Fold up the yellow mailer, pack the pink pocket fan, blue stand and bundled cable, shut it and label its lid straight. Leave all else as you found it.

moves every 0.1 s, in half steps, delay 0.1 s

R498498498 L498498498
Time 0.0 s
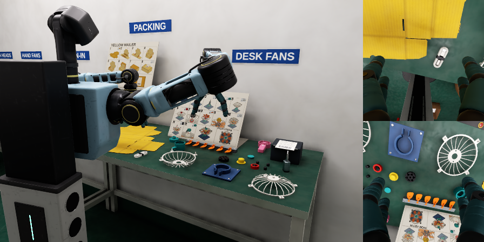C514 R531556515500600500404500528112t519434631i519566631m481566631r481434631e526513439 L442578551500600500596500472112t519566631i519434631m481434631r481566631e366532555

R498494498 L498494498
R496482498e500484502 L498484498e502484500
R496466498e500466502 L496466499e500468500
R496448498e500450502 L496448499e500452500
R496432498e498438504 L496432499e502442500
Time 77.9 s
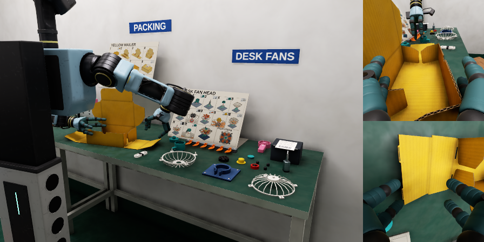C514 R468600575455589512414453523064t519460625i519540625m481541624r481459625e499544493 L388593589596509475474508404112t519566631i519434631m481435631r481565631e287562550

hold
Lm500512504
R500506500
Lm500511504
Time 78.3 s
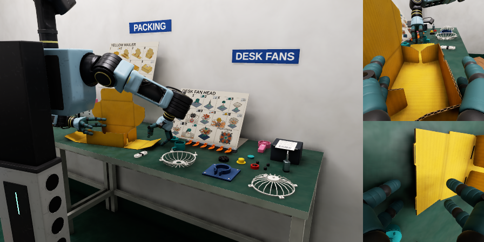C514 R469607575455588512415453524064t519460625i519540625m481541624r481459625e498545493 L388593589596509474474508404112t519566631i519434631m481435631r481565631e287562550

Lr500498501
hold
R492502497 L496518499
R485502494500502500500 L488520502488504502500r500498501
R477502491502504500500 L481520506488506502500m500511504
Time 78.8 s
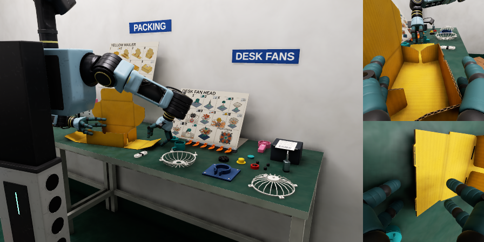C514 R468607574455588512415453524064t519460625i519540625m481541624r481459625e498545493 L388592589596509474474508404112t519566631i519434631m481435632r481565631e287562550

R475500491502506500500e506492487 L477520507488508502500
L481520506r500499501
R486500498 Lm500507502
L494520503486502502500
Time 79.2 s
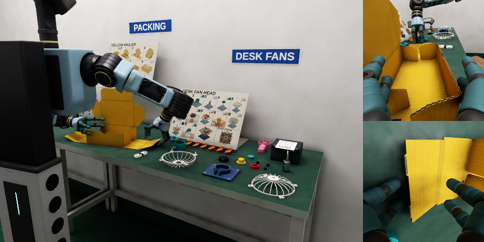C514 R465607573455588514416453526064t519460625i519540625m481541624r481459625e499544491 L386593590595509471471509405112t519566631i519434631m481438633r481566631e287561551

Lm500505501
L496520501m500503501
Lm500502501
R498500504500500502500 Lm500501501r500497501
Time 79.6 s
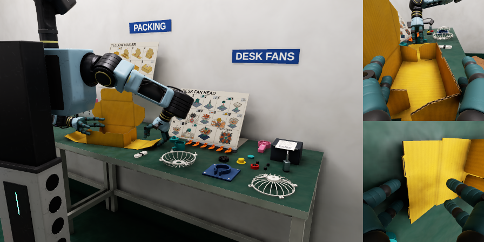C514 R465607573455588514416453526064t519460625i519540625m481541624r481459625e499544491 L385592589595508471470509405112t519566631i519434631m481438633r481567631e287562551

R489498507504502515500 Lm500501500
R478494511508502529500 Lm500501500
R470492514513502542500 Lm500501500
R468490514514500548500
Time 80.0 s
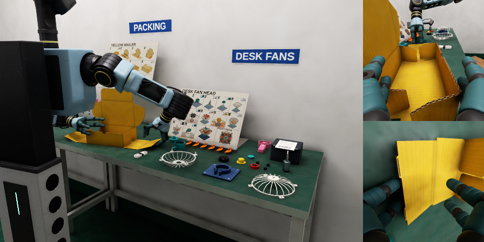C514 R462606574445582517422442524064t519460625i519540625m481541624r481459625e498546490 L385593589595508470470509405112t519566631i519434631m481437632r481566631e287562551

R464490515516500550500 Lm500500499
R464490515516500550500t500499502i500501502m500501502r500499502 Lr500498500
R464490515516500550500 Lm500499500
R468488514516500548500t500498503i500502503m500502503r500498503
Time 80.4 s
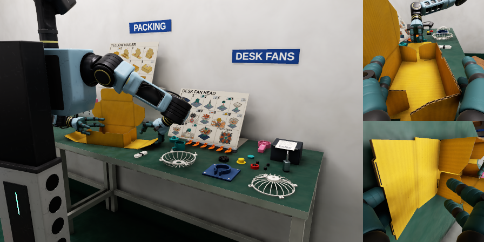C514 R456604576425562523440422519066t519459626i519541626m481542626r481458626e495551490 L385593589595508470470509405112t519566631i519434631m481437631r481566631e287562551

R476486511513502540500m500501503 Lm500498500
R485480508509502527500t500499503i500501503m500501503r500499503
R487468506506500519500i500501502 Lm500498500
R485450504504500515500t500500502r500501502
